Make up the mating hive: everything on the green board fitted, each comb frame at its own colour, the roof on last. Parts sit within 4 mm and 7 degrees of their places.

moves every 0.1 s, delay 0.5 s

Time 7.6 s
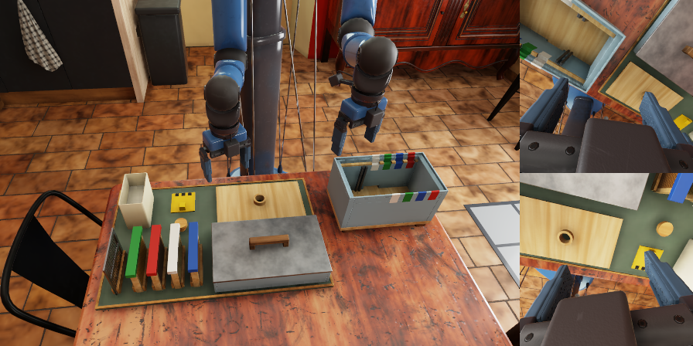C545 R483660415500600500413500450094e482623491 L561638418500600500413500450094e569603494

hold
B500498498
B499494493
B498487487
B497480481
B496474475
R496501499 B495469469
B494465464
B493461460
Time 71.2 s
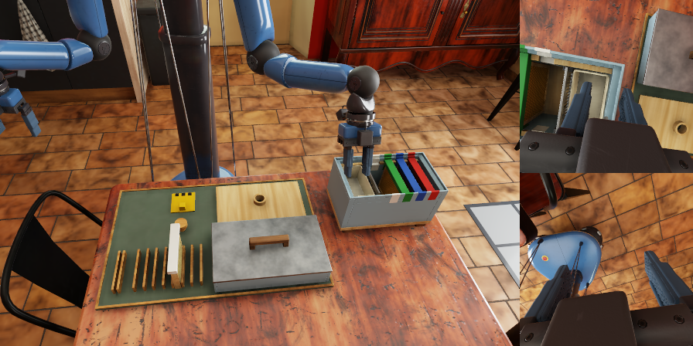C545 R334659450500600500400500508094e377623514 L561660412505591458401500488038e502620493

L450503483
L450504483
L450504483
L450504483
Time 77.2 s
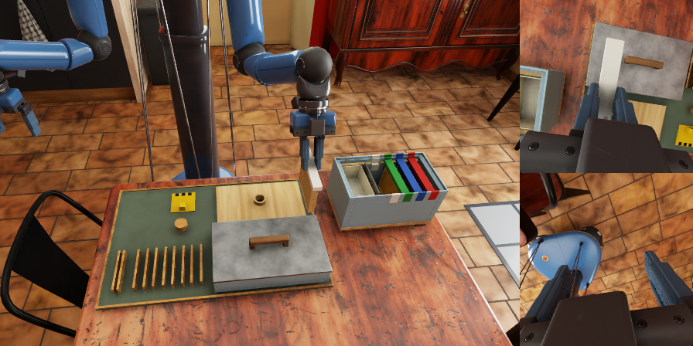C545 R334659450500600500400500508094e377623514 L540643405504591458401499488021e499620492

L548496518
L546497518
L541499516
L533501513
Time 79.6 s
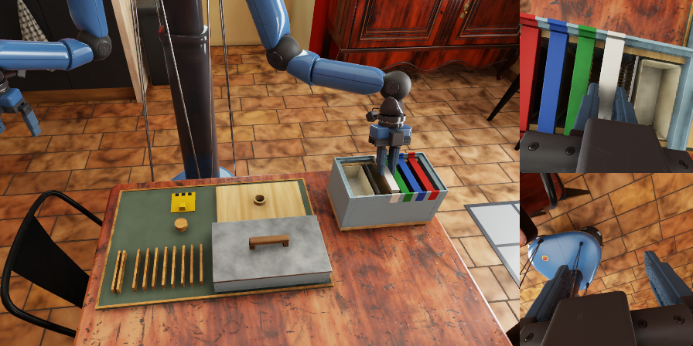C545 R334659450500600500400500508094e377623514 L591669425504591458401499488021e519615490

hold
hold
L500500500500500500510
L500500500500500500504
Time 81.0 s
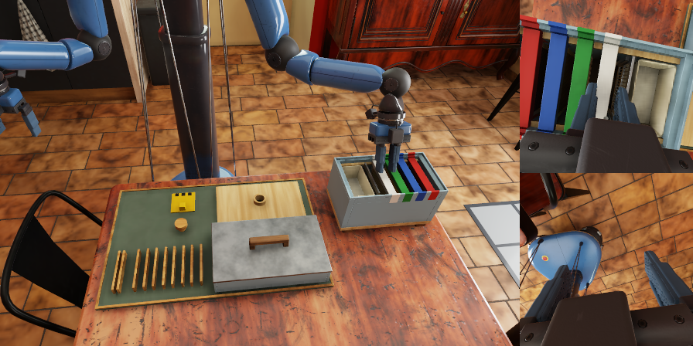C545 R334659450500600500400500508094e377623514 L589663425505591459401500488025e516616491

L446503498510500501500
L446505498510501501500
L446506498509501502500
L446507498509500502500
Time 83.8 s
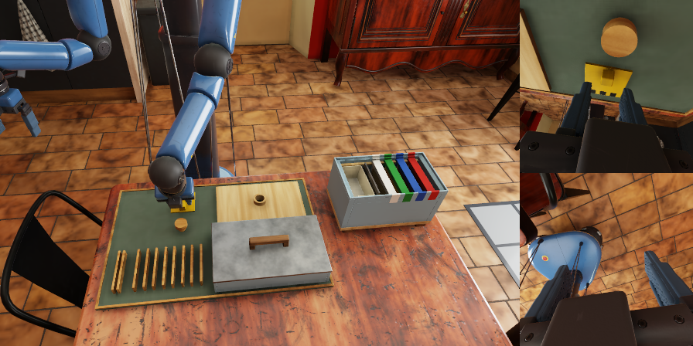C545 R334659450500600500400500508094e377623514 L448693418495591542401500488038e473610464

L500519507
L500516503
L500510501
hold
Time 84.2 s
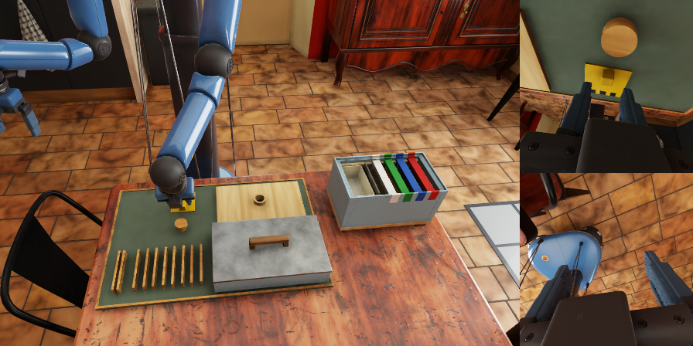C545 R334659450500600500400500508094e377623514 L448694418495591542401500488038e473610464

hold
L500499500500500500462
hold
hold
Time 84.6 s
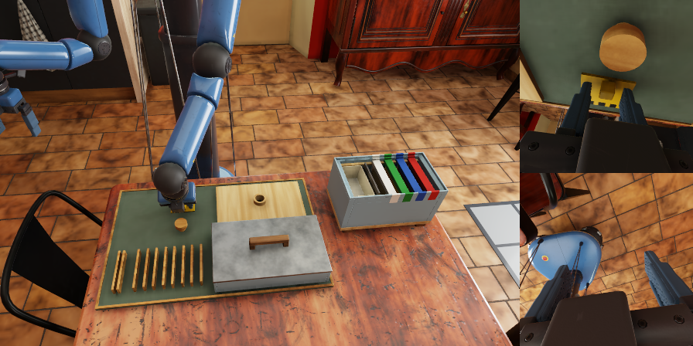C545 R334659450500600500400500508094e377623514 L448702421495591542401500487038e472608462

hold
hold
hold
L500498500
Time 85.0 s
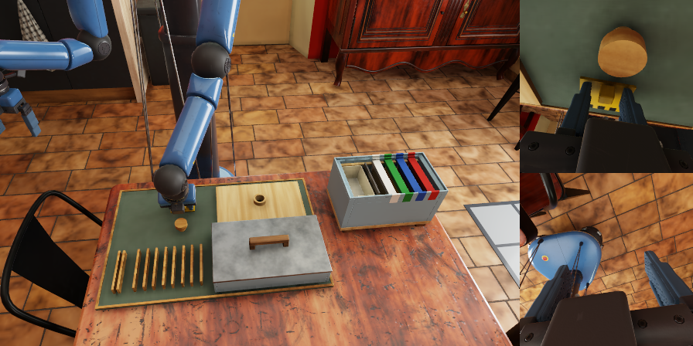C545 R334659450500600500400500508094e377623514 L448702421495591542401500487035e472608461

L500491500
L502482500499500500500
L510476501497500500500
L518472503495500500500
L529474505491500499500
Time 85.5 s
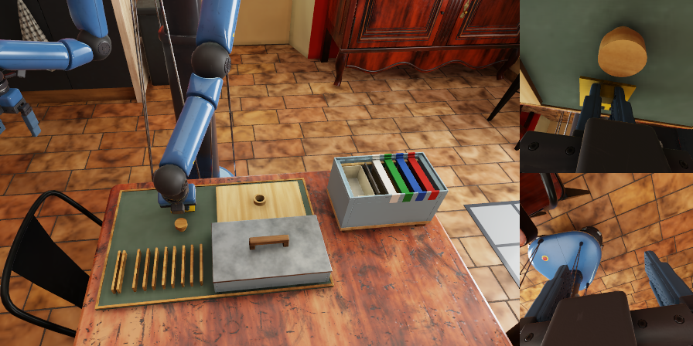C545 R334659450500600500400500508094e377623514 L448702421495591542401500487017e472608462

L541478507487500498500
L548481508485500498500
L550483509485500498500
L550484509486500498500
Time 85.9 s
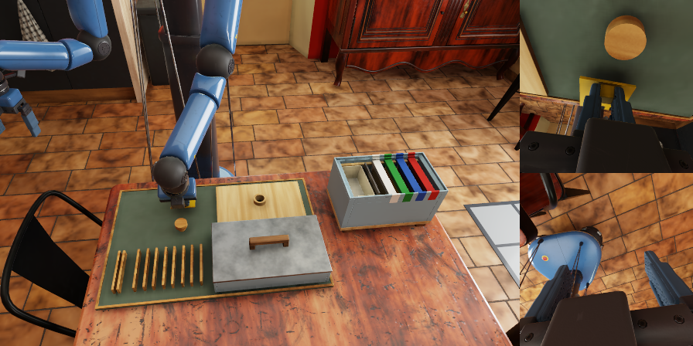C545 R334660450500600500400500508094e377623514 L451694420495592538401499487017e476615473

L550483509486500497500
L549482509487500497500
L549482511489500498500
L549481512490500498500
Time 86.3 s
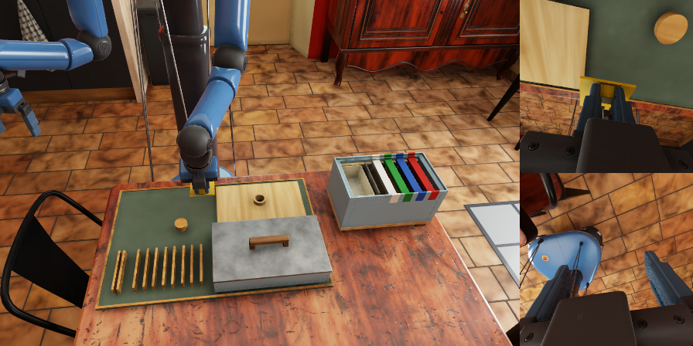C545 R334659450500600500400500508094e377623514 L469684424496598519401499487017e485622494

L549481513491500498500
L548480513493500498500
L548479515494500499500
L548481515494500499500
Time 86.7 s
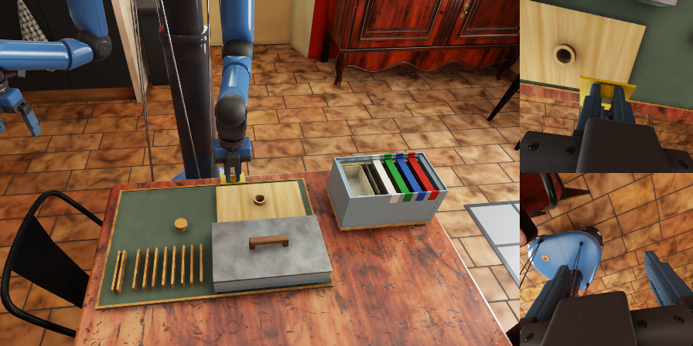C545 R334659450500600500400500508094e377623514 L491676428499600499401499487017e487623510

L548483515494500498500
L550486515492500498500
L552491514489500498500
L551496512486500498500
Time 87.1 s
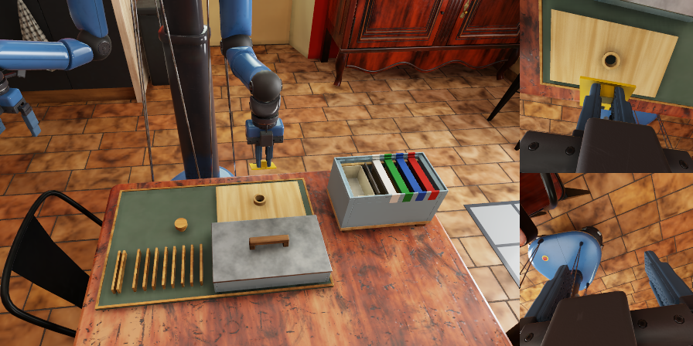C545 R334659450500600500400500508094e377623514 L512667434501599486401499488017e484623517

L550500511483500497500
L549504509482499497500
L546506507482499497500
L542508506482500497500
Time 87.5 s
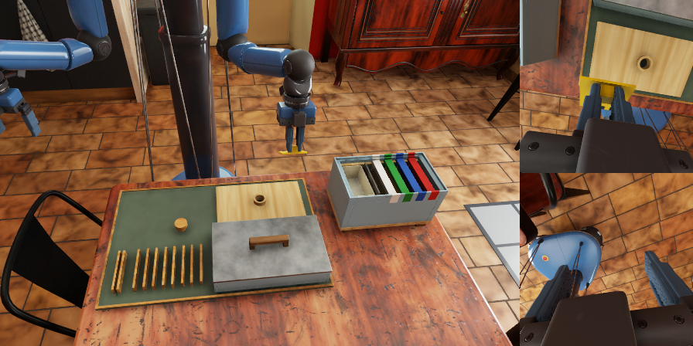C545 R334659450500600500400500508094e377623514 L534660441502597474401499488017e481623515

L538509505482500498500
L536510504482500498500
L535511505482499497500
L534511505482499497500
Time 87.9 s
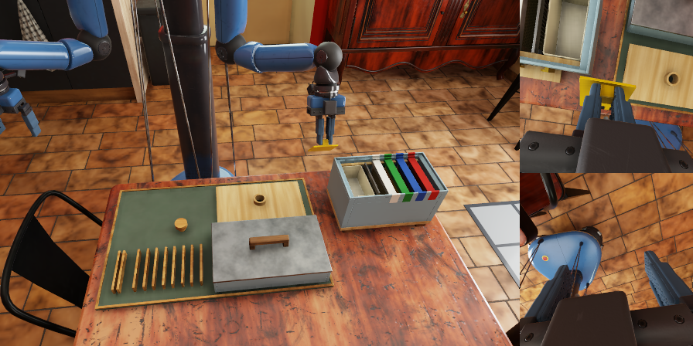C545 R334659450500600500400500508094e377623514 L555661446505587451401499488017e483623511

L533510505482500498500
L530510503484500498500
L526510501487499498500
L519509499490499499500
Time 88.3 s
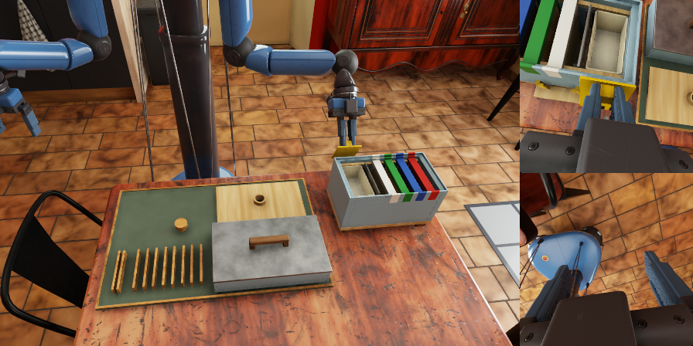C545 R334659450500600500400500508094e377623514 L572665448508569428401499489017e490623508

L512507496494499499500
L505505496497500500500
L501502498
hold
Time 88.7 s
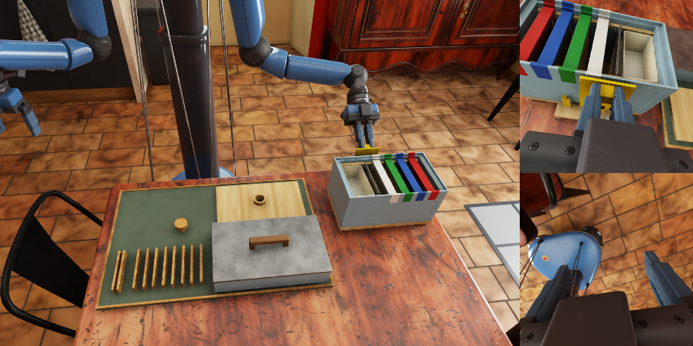C545 R334659450500600500400500508094e377623514 L586670450510548413401500488017e504621508

hold
L499501498
L500503495
L500503496
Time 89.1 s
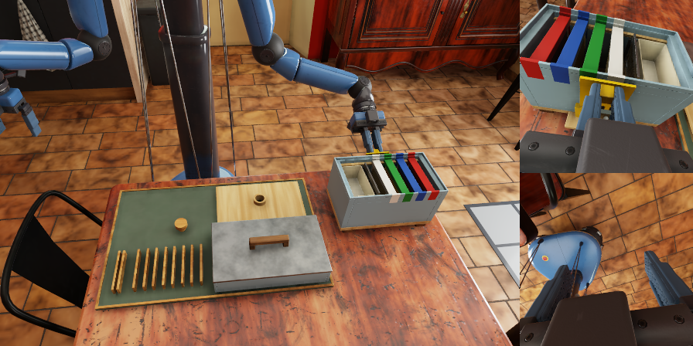C545 R334659450500600500400500508094e377623514 L590673449511540409401500488017e510620508

L500503499
L500504500
L500505500
L500505500
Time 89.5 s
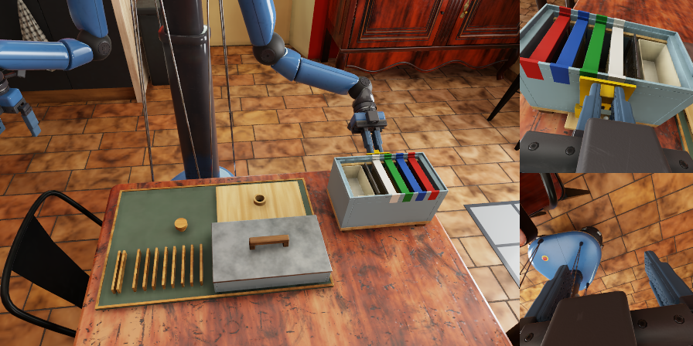C545 R334659450500600500400500508094e377623514 L590673448511540409401500488017e510620507

L500505500
hold
L500505499
hold
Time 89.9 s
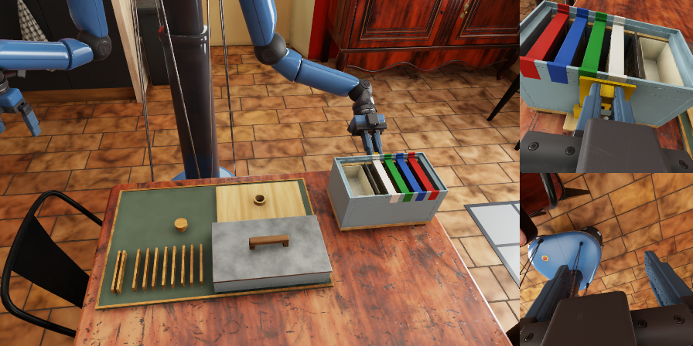C545 R334659450500600500400500508094e377623514 L590675448511540409401500488017e511620507

hold
L500501499
L500497500
L500496500
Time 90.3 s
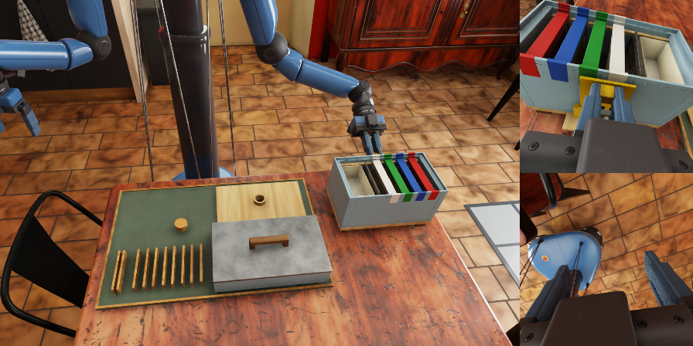C545 R333660450500600500400500508094e377623514 L591675448511539409401499488017e512619507

hold
hold
hold
L500500500
L500501499
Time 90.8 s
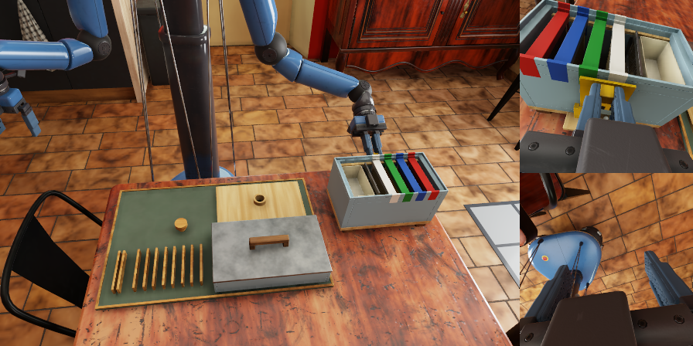C545 R334659450500600500400500508094e377623514 L591674448511540409401500488017e511620507

L500502499
L500503500
L500504500
L500504500
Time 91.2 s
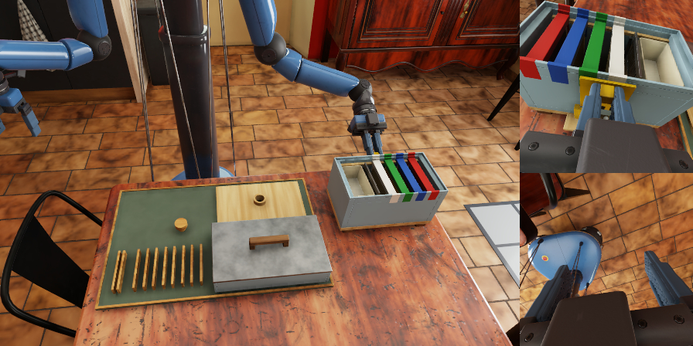C545 R334659450500600500400500508094e377623514 L591674448511540409401500488017e511620507

hold
hold
L500504499
hold
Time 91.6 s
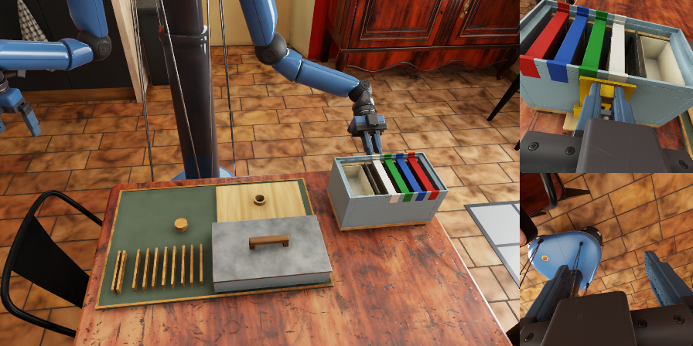C545 R334659450500600500400500508094e377623514 L591675448511540409401499488017e511619507

hold
L500500500
L499496500501500498500
hold
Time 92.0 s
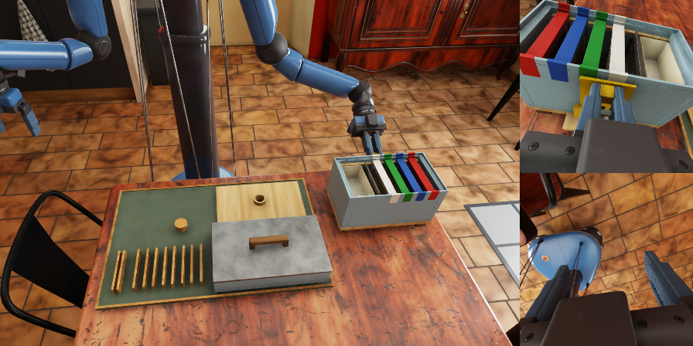C545 R334660450500600500400500508094e377623514 L591675448511539409401499488017e512619507

L500498500
hold
hold
hold
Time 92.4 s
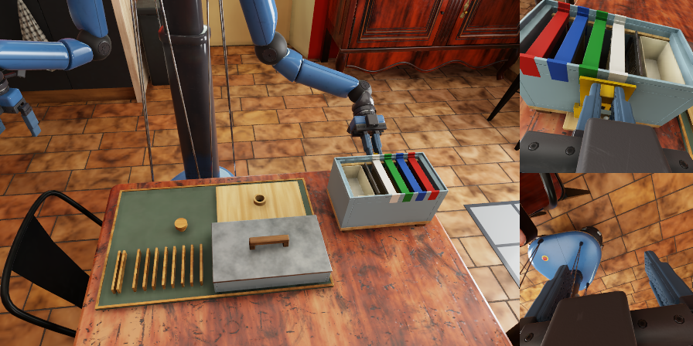C545 R334659450500600500400500508094e377623514 L590675448511540409401500488017e510620507

hold
hold
L500501500
L500502500
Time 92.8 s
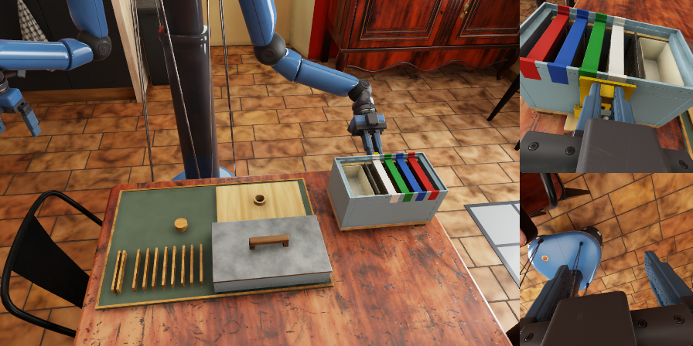C545 R334659450500600500400500508094e377623514 L590674448512540409401501488017e510620507

L500503500
L500504500
L500504500
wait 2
L500500500
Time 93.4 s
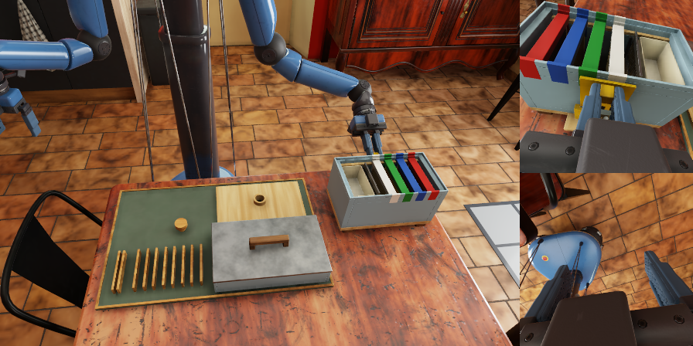C545 R334659450500600500400500508094e377623514 L591675448511540409401501488017e511620507

L500500500
hold
hold
L500505500501500500500
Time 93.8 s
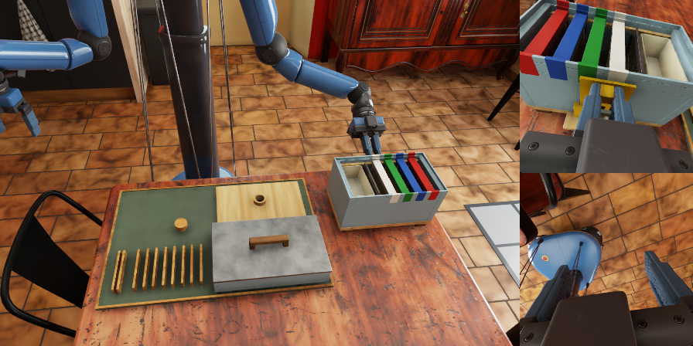C545 R334659450500600500400500508094e377623514 L590676448511540409401501488017e511620507

L500511500
L500515499501500500500
L500516499
L500514500501500500500
L500510500
L500506500501500500500
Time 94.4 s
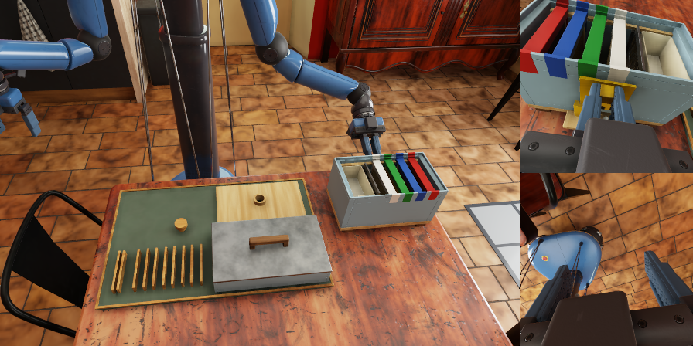C545 R334659450500600500400500508094e377623514 L590679448511541409401501488017e513619507

L500502500
hold
hold
L500500500500500500515
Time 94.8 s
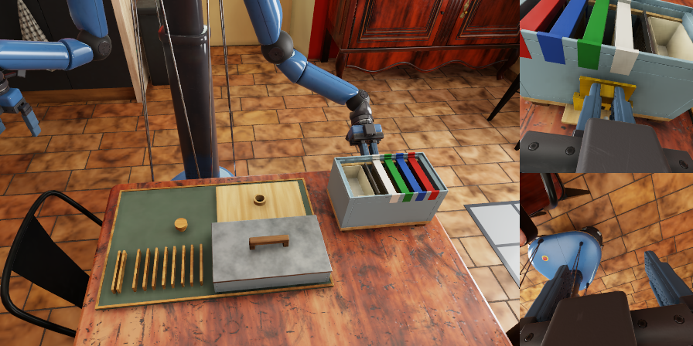C545 R334659450500600500400500508094e377623514 L591685447511542410401501488017e516618507

hold
hold
hold
hold
hold
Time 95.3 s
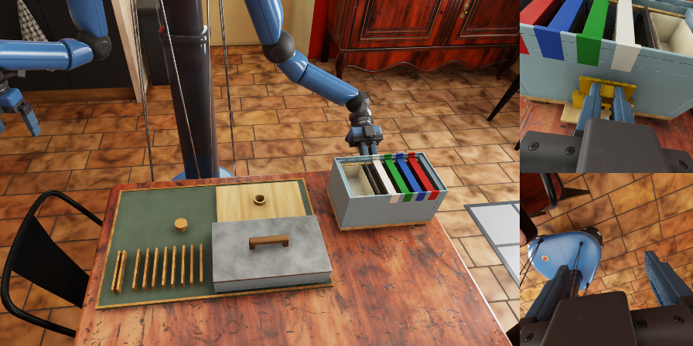C545 R334659450500600500400500508094e377623514 L591685447511542410401501488017e517618507

L500496504
L499490511
L496483515501499501530
L492476516503498501500
L486472508506497502500
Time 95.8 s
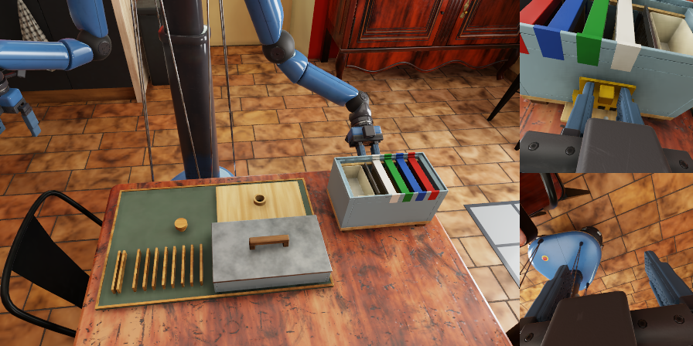C545 R334659450500600500400500508094e377623514 L591685447511542410401501488032e517618507

L480470493509494504500
L475470482511492505500
L471471476513492505500
L467474473514491505500
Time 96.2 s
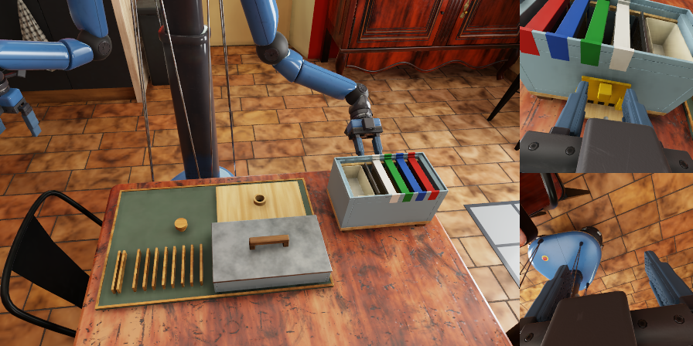C545 R334659450500600500400500508094e377623514 L589678453513544411401500486060e508620508

L464479472514490506500
L461485472513490506500
L459493471513490505500
L457502472512491505500
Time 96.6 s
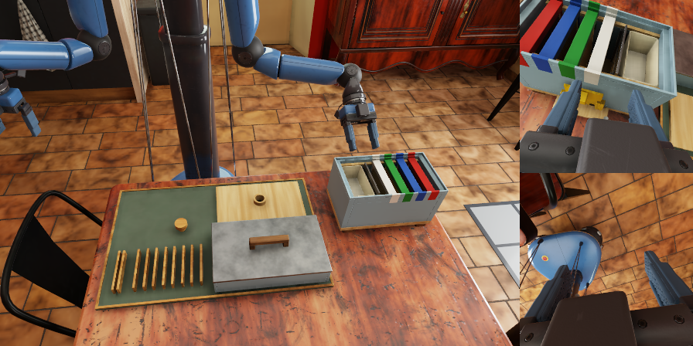C545 R334659450500600500400500508094e377623514 L578665447518560422403497475062e490623509

L455510475511492506500
L453516479511493505500
L452522485509494504500
L453526492508495504500
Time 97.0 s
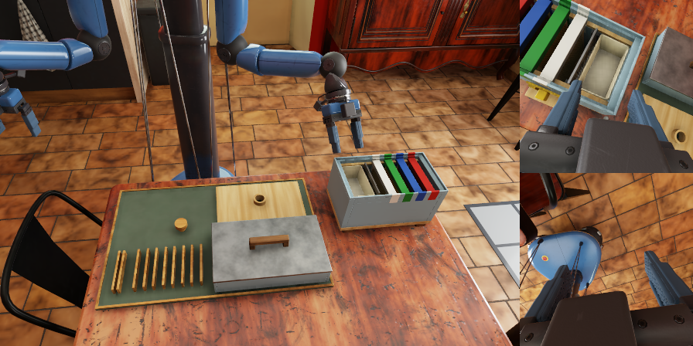C545 R334659450500600500400500508094e377623514 L561659434523577441409496460062e481623513

L453529498507495504500
L454531502506496504500
L455532505505496503500
L457532508505497502500
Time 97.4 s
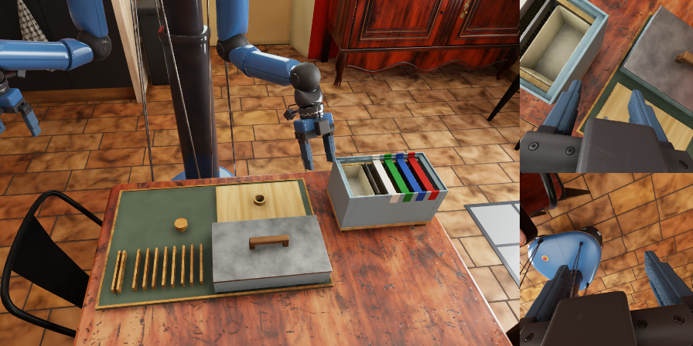C545 R334659450500600500400500508094e377623514 L540665424523587457414498449062e482623516

L462532509504498502500
L470529507502498502500
L481522505501499502500
L490515503501500501500
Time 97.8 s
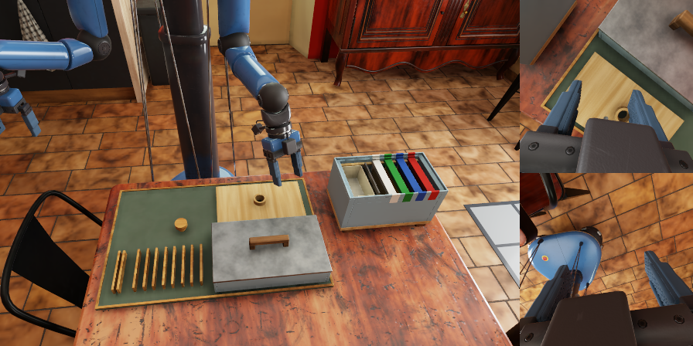C545 R334659450500600500400500508094e377623514 L519679424522592467418499443062e483622520

L496508501
hold
hold
L502507497500500501500
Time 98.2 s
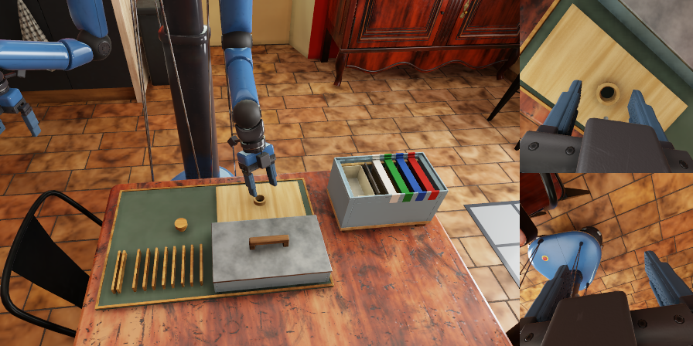C545 R334659450500600500400500508094e377623514 L506692427521594472420500440062e485622522

L504515495
L503517496
L501515499
L501508500
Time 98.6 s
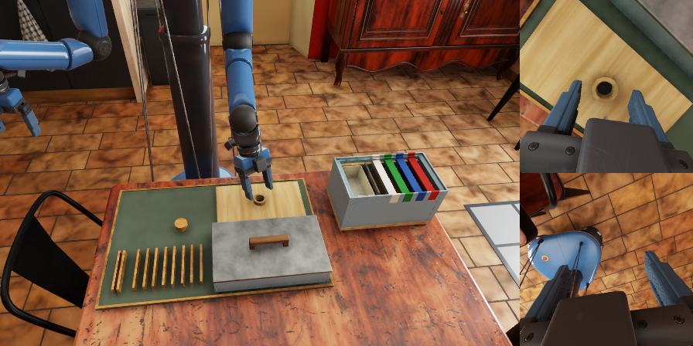C545 R334659450500600500400500508094e377623514 L505694428521594472420500440062e486622522

hold
hold
L499499500500499500460
L500500500500499500460
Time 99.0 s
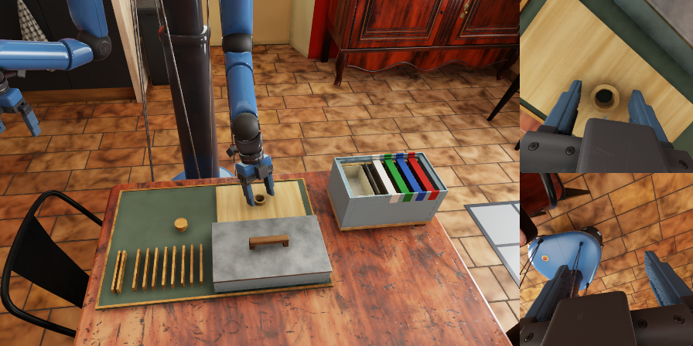C545 R334659450500600500400500508094e377623514 L506701426520594473420500440062e486622518

L500500500500500500460
L500500500500500500460
L500499500500500500461
hold
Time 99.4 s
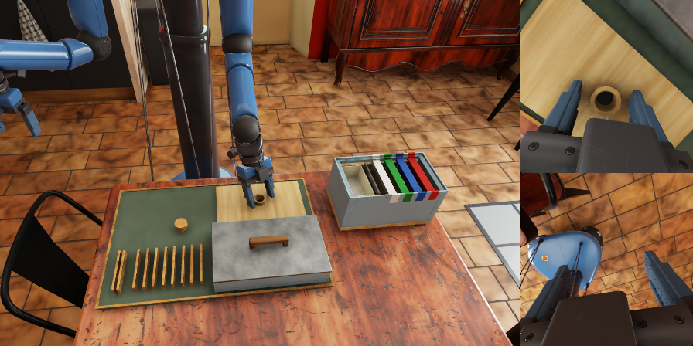C545 R334659450500600500400500508094e377623514 L506701426520594472420500440062e486622518

L500498500
L500491500
L500480500
L501466500
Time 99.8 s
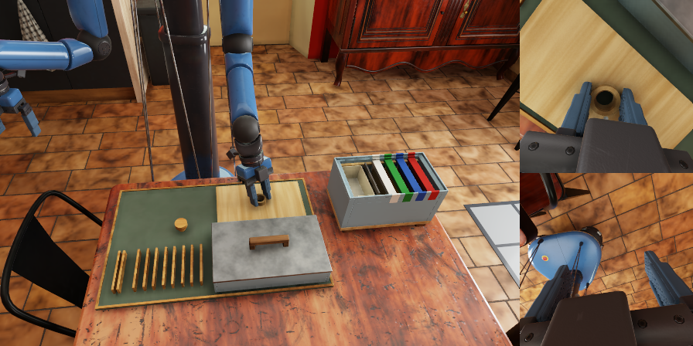C545 R334659450500600500400500508094e377623514 L506701426520594473420500440038e486622518

L501455500
L503449500
L505447500
L509449500
L513453499
